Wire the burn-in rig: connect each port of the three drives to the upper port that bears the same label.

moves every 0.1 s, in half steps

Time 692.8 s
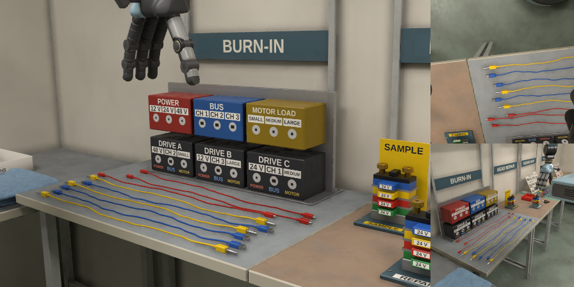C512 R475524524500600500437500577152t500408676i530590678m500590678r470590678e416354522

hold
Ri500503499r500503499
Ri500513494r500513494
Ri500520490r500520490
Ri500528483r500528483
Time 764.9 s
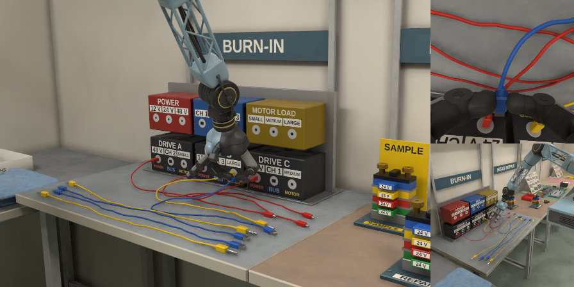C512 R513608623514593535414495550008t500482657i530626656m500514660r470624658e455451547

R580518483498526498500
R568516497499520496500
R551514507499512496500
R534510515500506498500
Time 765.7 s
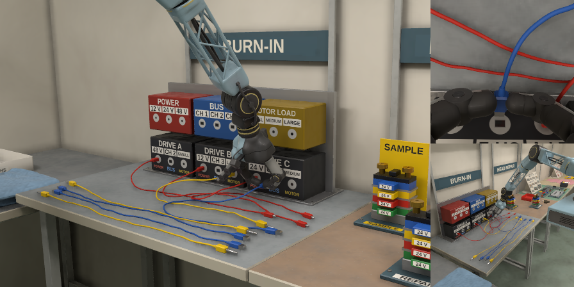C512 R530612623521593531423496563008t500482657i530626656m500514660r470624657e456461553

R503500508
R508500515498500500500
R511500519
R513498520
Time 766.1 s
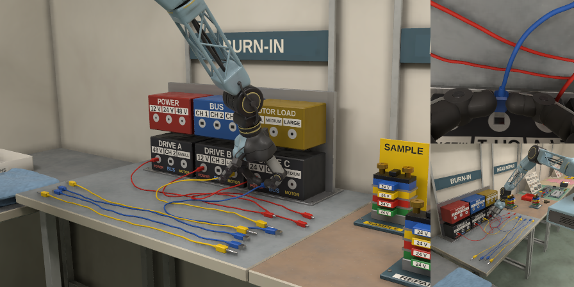C512 R531612625521593531423496563008t500482657i530626656m500514660r470624657e456462555

R512500516
R514500514
R512500512500498500500
R512498511500494500500
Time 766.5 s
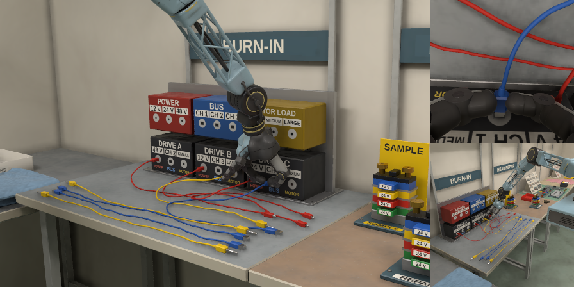C512 R534612628520593531422496563008t500482657i530626656m500514660r470624657e456465557

R509498509500494500500
R511500509502494500500
hold
Rr500506494
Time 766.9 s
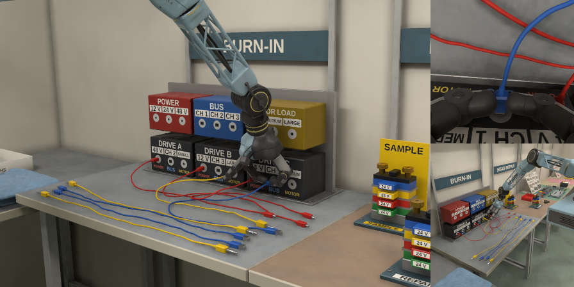C512 R535612629519593532420496560008t500482657i530626656m500514660r470624657e456468555

hold
Rr500504496
Rt500514492m500477486r500500499
R502498502t500505497m500491496r500499501
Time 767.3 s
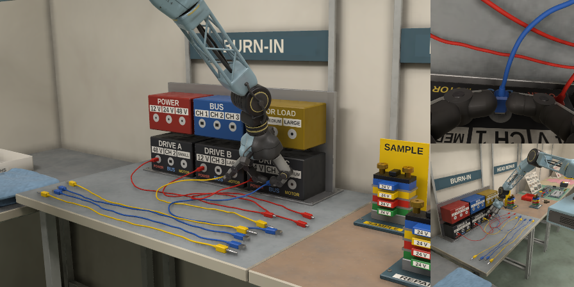C512 R535613629519593532420496560008t500482657i530626656m500514660r470627654e456468555

R498498500498500500500t500499500m500499500r500499501
R493500493499500504500m500501500
R488502488497500508500t500499500
R487506482497502510500t500499499m500500499
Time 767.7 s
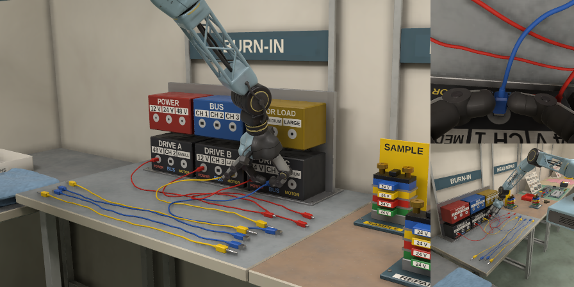C512 R534612628517594531420495560012t500481658i530626656m500516660r470625657e457467555

R488508486497500510500t500497499m500502499
R491508493t500496500m500503500
Rt500498500m500504500r500501499
Rt500499501i500499501
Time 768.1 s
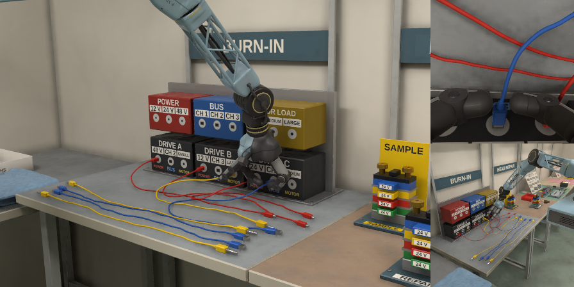C512 R532614626512595530420492560017t500478657i530626656m500518660r470625657e457469554

Rt500500501r500500499
Rt500503501m500498501r500499500
Rt500506500m500495500r500500499
hold
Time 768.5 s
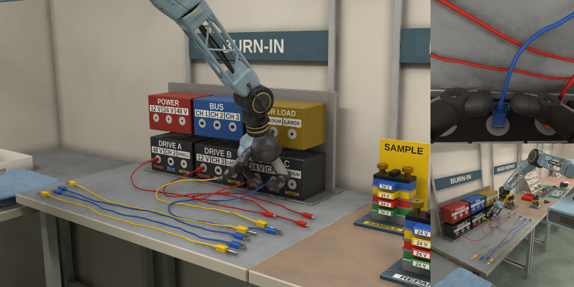C512 R532614626512595530420492560016t500479658i530625657m500519660r470621661e457469554

Rt500504500m500495500
Rt500503500m500495500
Rt500503500m500495500
Rt500504500m500495500
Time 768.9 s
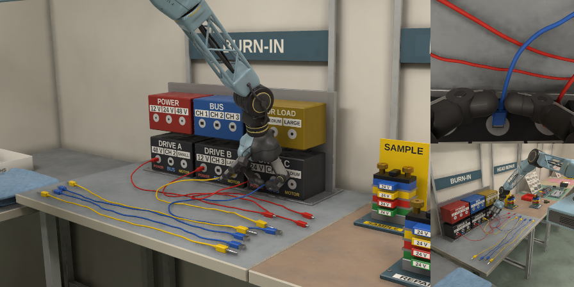C512 R532614626512595530420492560004t500484658i530625657m500512660r470619662e457469554

Rt500504500m500495500
Rt500502498i500499501m500495497
Rt500510494i500496503m500483490r500502498
Rt500517489i500493506m500474481r500498501
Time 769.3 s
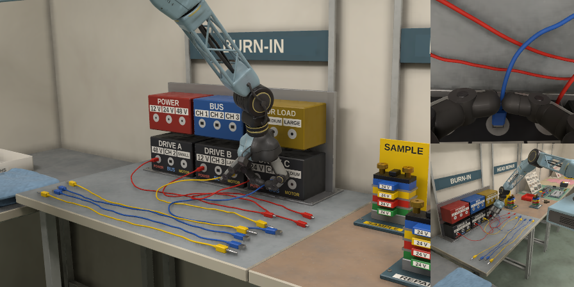C512 R532614626512595530420492560000t500486658i530622659m500509660r470618663e457468554

Rt500519488i500492506m500471479r500495504
Ri500492506r500495504
R505498503i500492506r500496503
R507496507i500492505e500506512
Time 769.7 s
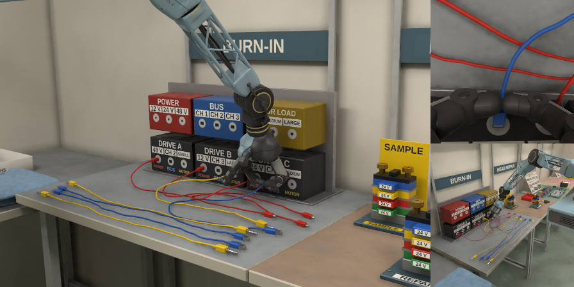C512 R533614626512595530420492560000t500488657i530613666m500508659r470611668e457469554

R510496513i500492505r500498502e496506517
R512496516500500500500i500492505r500498501
R513496518i500492505
R514496516i500492505
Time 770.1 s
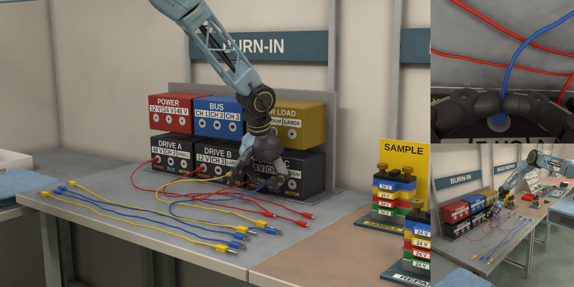C512 R533613627512595530420491560000t500488657i530604672m500508659r470606672e457470555

Ri500492504
hold
hold
R507498507t500515490i500502499m500475482r500504498
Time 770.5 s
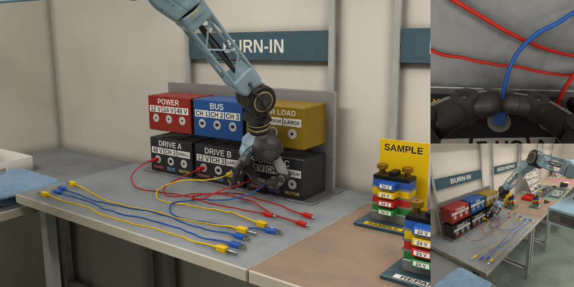C512 R534613627512595530421491560000t500488657i530597676m500508659r470603673e456470556

R500500500t500505496i500513493m500489492r500508495
R498500498500500500500t500493501i500521487m500507499r500515489
R498498500t500488502i500521486m500513501r500511492
R492482499500498500500t500488502i500515488m500514501r500507494
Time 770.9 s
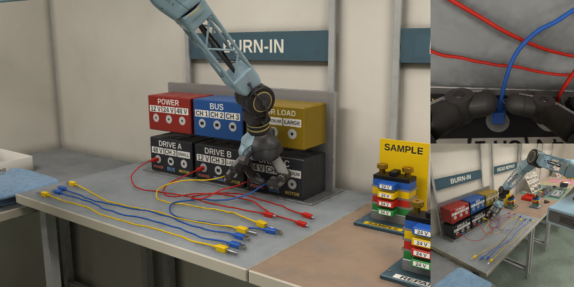C512 R533613627512595530421491560007t500483657i530615665m500514659r470615665e457469555

R479464497500494500500t500489501i500510492m500510501r500508493
R454456502500486500500t500495499m500503500r500508493
R427460512500480500500t500500499
R409474525500472500500
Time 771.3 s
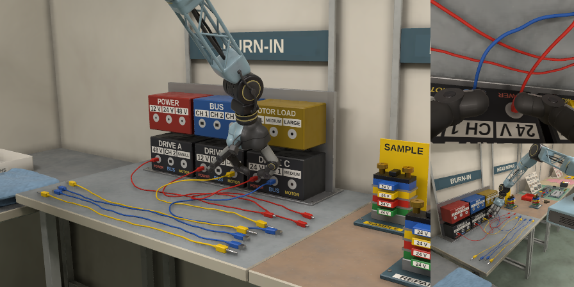C512 R522605628510594531414492551024t500475657i530625657m500522660r470624657e455458553

R397488530500466500500
R394498537500464502500
R394500539500464502500
R392502539502464502500
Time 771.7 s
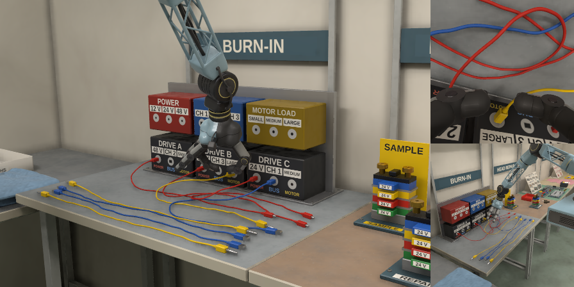C512 R500604636502594533404492528023t500476658i530625657m500522660r470624657e454451552

R392504539502464502500
R394502539502462502500
R394502539500462500500
R392502539500464500500
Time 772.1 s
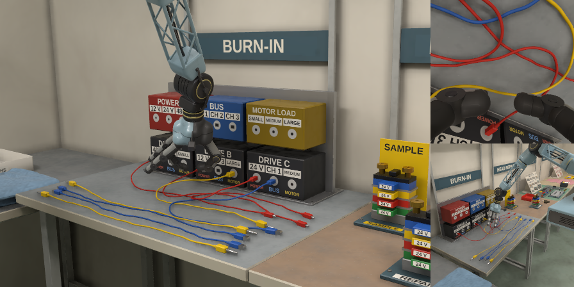C512 R478605644493594533400492501023t500476658i530625657m500522660r470624657e452448555

R392504539502464502500e490494528
R394504539502464502500e492500527
R394504539500464502500e490502530
R393502541500464502500e489504534
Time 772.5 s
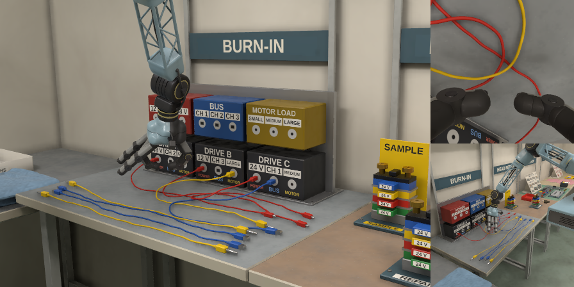C512 R456605652484594531403492476023t500476658i530625657m500522660r470624657e450447561

R392502539500464502500e487502536
R395502541502464502500e487508540
R394504539502464502500
R394504539500464502500
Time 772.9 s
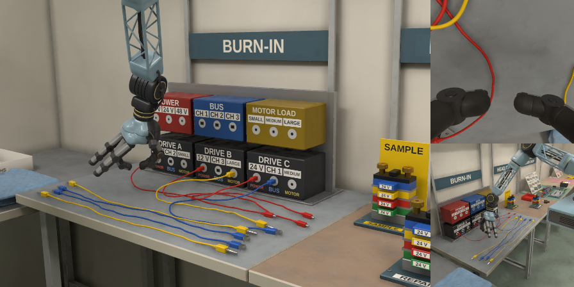C512 R434606660476593527413492452023t500476658i530625657m500522660r470624657e447448570

R393500541500464502500
R392502539500464502500
R393502541502464502500
R395502541502464502500
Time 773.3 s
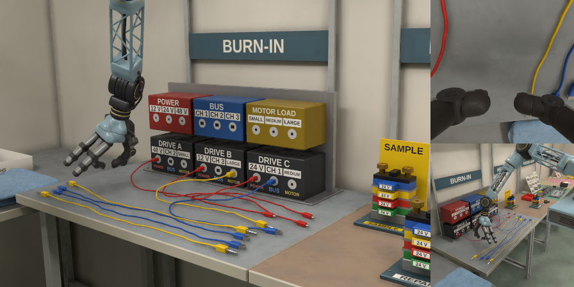C512 R414606667470593521426491433023t500476658i530625657m500522660r470624657e442451580

R394502539500464502500
R398506538500466502500e466518561
R408510535500470502500e466520559
R421516529500474500500e472524548
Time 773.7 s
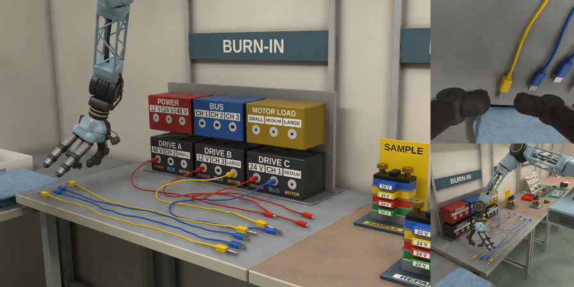C512 R391608675464592513447491416023t500476658i530625657m500522660r470624657e436454592

R439520523500480500500e479530539
R460524516500486502500e486530528
R477526509500492502500e492526517
R490518503
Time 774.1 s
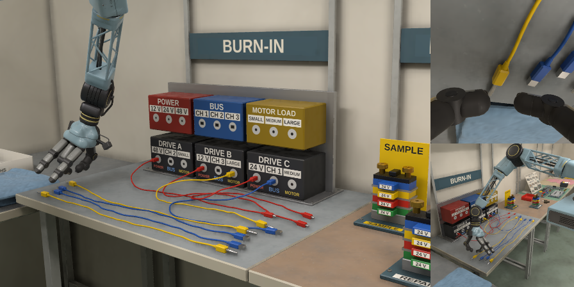C512 R383613678463592509455491411023t500476658i530625657m500522660r470624657e432460599

hold
hold
hold
hold
R500512498500504500500
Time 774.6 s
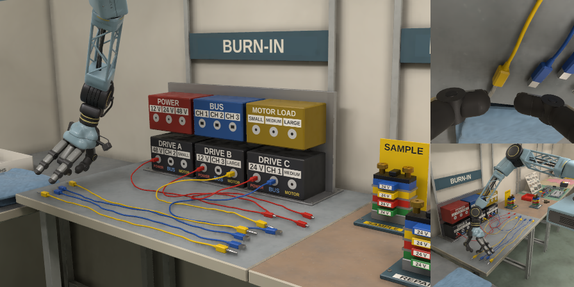C512 R383613678463592510454491411023t500476658i530625657m500522660r470624657e432461599

R499526496502508500500
R499536494
R499538496500504500500
R502532498
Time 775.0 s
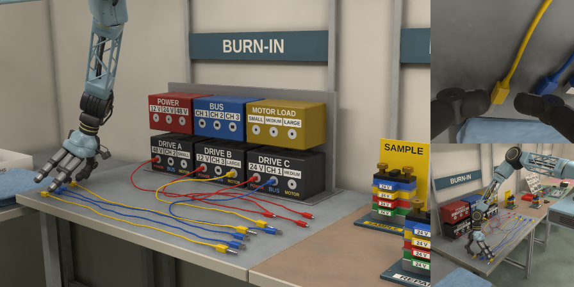C512 R383620677463592511451491413023t500476658i530625657m500522660r470624657e432465600

R500524500500502500500
R500512500
hold
Rt500500501
Ri500499501
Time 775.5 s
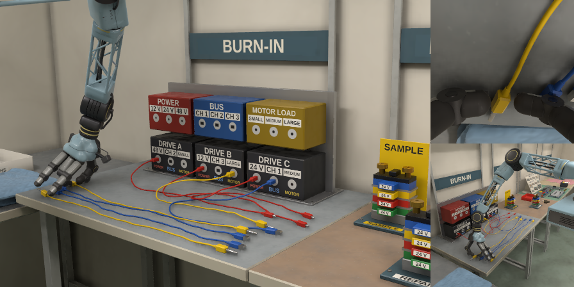C512 R383622677463592512450491414023t500476657i530625656m500522660r470624657e432467601

Rt500501501m500499500
Rt500504501m500495500
hold
Rt500504501m500495500
Rt500503501m500495500
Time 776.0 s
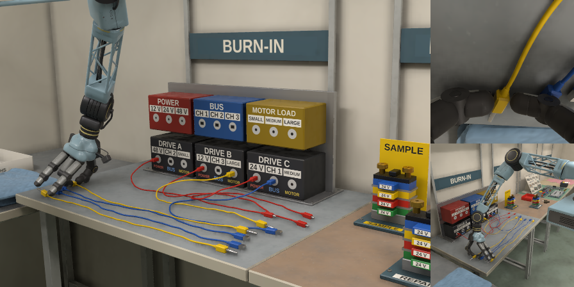C512 R383622677463592512450491414014t500480657i530625656m500518660r470624657e432467601

Rt500503500m500495500
Rt500502499m500495498r500499501
Rt500509495i500496504m500483491r500494505
Rt500516490i500492507m500474483r500493506
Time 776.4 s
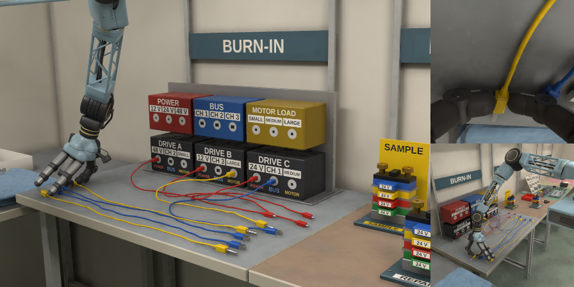C512 R383622677463592511450491414009t500481657i530625657m500514659r470623658e432468601

Rt500518489i500491508m500473481r500492506
Rt500518489i500490508m500473482r500492506
Ri500490508r500492506
Rt500518489r500492505
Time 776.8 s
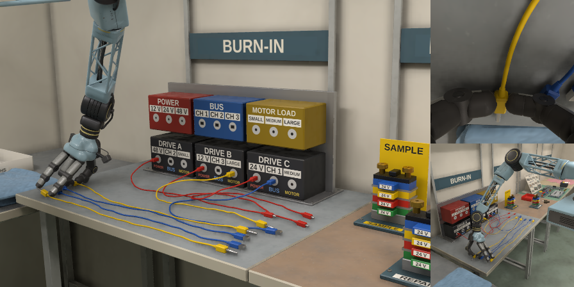C512 R383622677463592510451490414008t500482657i530620661m500513658r470615665e432468601

Ri500491507r500492505
Ri500490507m500472482r500492505
Rr500492505
Rt500518489r500492505
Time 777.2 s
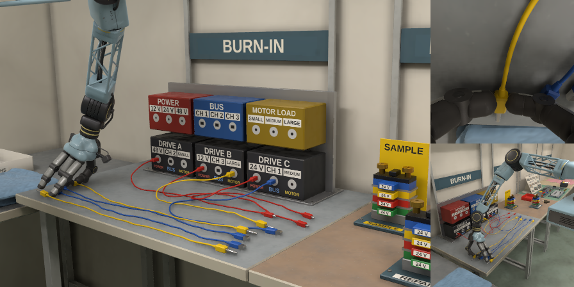C512 R383622677463592510451490414007t500482657i530615665m500513659r470604672e432468601

Ri500509493r500512492
Ri500511491r500517489
Ri500513488r500517488
Ri500507494r500514488
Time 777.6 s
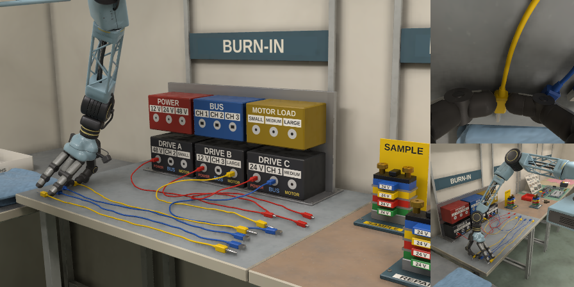C512 R383622677463592511450490414007t500482657i530623659m500513659r470615665e432468601

Ri500501499
Ri500497503
hold
hold
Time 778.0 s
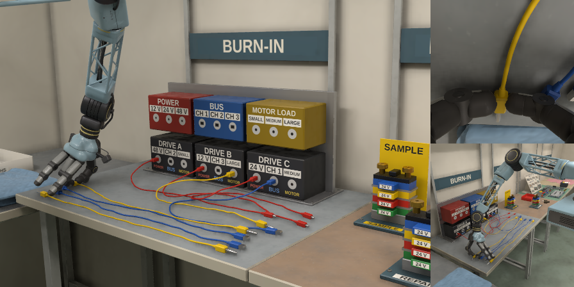C512 R383622677463592511450490414007t500482657i530625657m500513659r470625656e432468601

hold
hold
R506484499502502498500
R518464498502506498500
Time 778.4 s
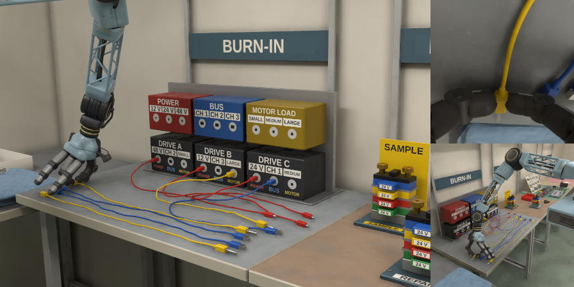C512 R384621677464592512450491414007t500482657i530625657m500513659r470626655e432467601

R544448496502512500500
R569446490500516500500
R595452489500522500500
R605462487500526500500
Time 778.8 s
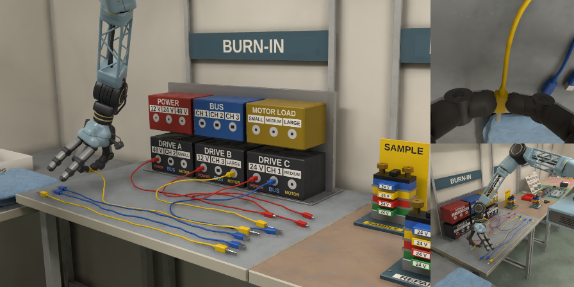C512 R399610676466593517438491422007t500482657i530625657m500513659r470626655e437458592

R611474485500528502500
R614480480502530502500
R613484472502532500500
R610484466500532500500
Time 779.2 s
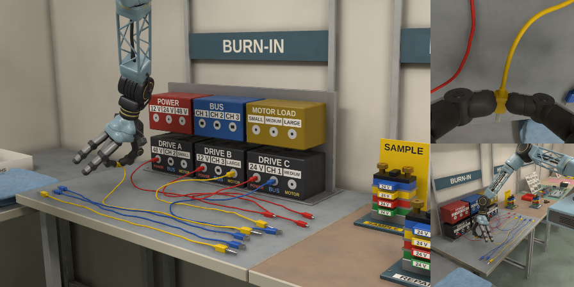C512 R420607672469592524425492435007t500482657i530625657m500513659r470626655e444455579

R605486459500532500500
R604492451500534500500e521482445
R603494443502534498500
R599494440502534498500
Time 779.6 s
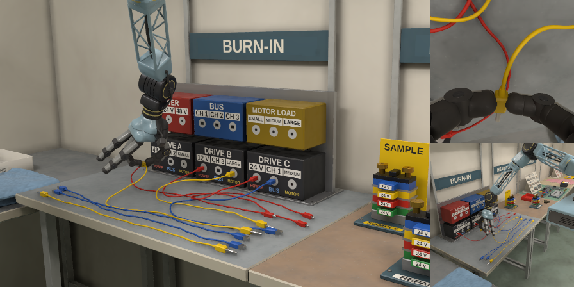C512 R444604661477592531410492457007t500482657i530625657m500513659r470626655e449452567

R598494436500536498500
R596498432500536500500
R594498432500536500500
R591500429500534500500
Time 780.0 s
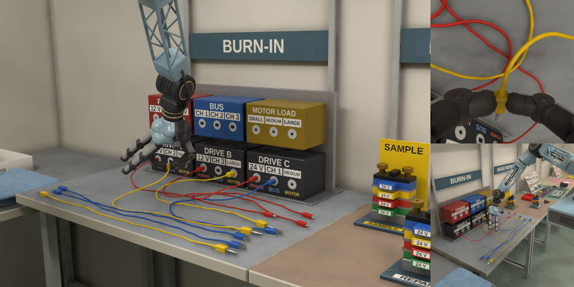C512 R464604648485592536402492481007t500482657i530625657m500513659r470626655e453450554

R591500429502534498500
R591500429502536498500
R591502429500536498500
R593504430500536500500e507498461
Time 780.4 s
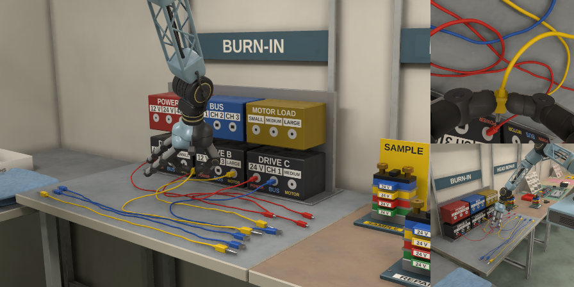C512 R481604635494592539400493504007t500482657i530625657m500513659r470626655e455448543

R594504434500534500500e505500467
R596506434500534498500
R594508436500536498500
R596510438500536498500
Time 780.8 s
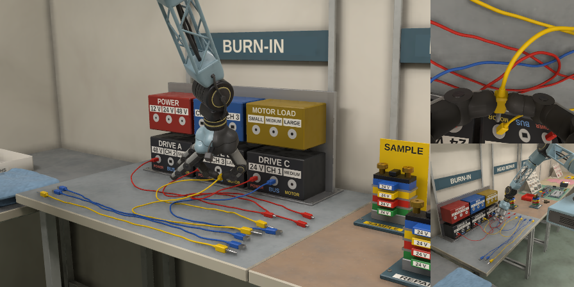C512 R503606620506592539405492532007t500482657i530625657m500513659r470626655e457450537

R599512444500534498500
R600516450500534498500
R597518456500532498500
R594518467500528498500
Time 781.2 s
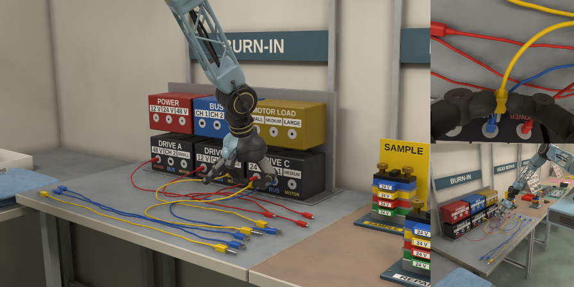C512 R522608611514592537414493550007t500482657i530625657m500513659r470626655e458455534

R582518481500524498500
R568516495500518498500
R550512509500512498500
R534510515
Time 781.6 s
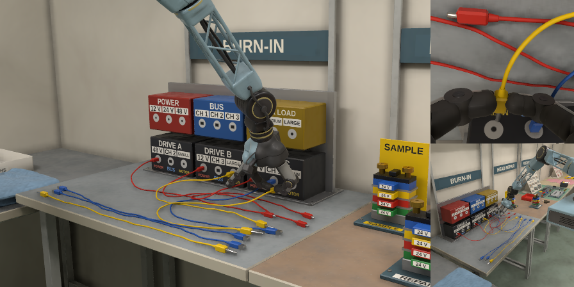C512 R537612609519592535422493562007t500482657i530625657m500513659r470626655e460464537

R518506512
hold
hold
hold
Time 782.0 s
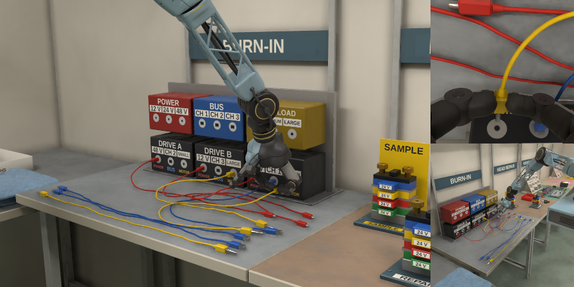C512 R539613610520592534422493562007t500482657i530625657m500513659r470626655e460466539

R505500507
R510500513
R513500518
R513500518
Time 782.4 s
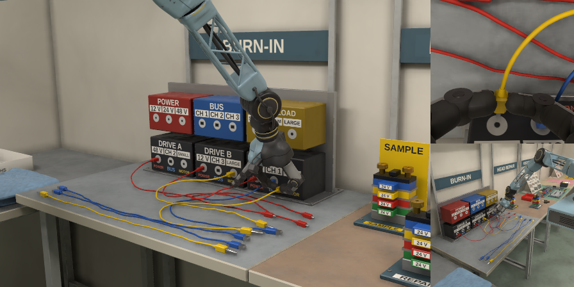C512 R541613613519592534422493562007t500482657i530625657m500513659r470626655e460467540

R512500516500500502500
R514498514
R516498514
R516500516500498498500e500518518
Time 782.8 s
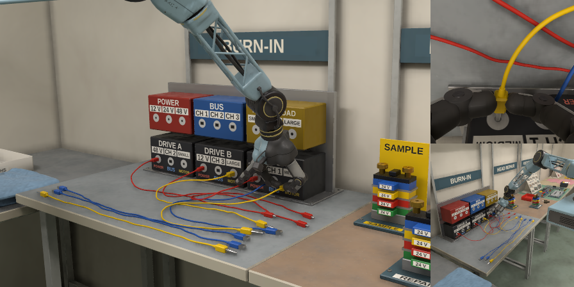C512 R543613615518592534422493562007t500482657i530625657m500513659r470626655e460471543

R514500516500496498500e500518518
R512500514
R510498511500498500500
hold
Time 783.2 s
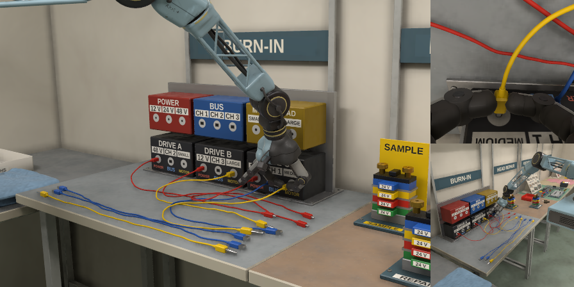C512 R546613618518592534420493560007t500483657i530625657m500513659r470626655e459474545

hold
R502500500t500499501m500492496r500499502
R500500498t500496501i500500499m500507501
R495500493497500505500t500495501m500509501
